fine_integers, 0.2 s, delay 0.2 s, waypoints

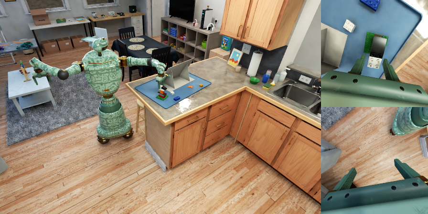R 207 -568 180, 0 0 -100, 0 100 0, 110. L 519 530 127, -1 0 -100, 61 -80 -1, 50. Base. Camera 2072 34 1098, -76 24 -60, 30 95 0
20715,-56754,18048,2,-31409,-5,11000,51943,53029,12737,-29710,-10027,76,4973,0,0,0

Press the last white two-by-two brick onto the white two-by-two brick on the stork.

20773,-56760,18007,-1,-31409,-6,11000,51932,53068,13543,-29781,-10133,30,4966,-19,20,-2
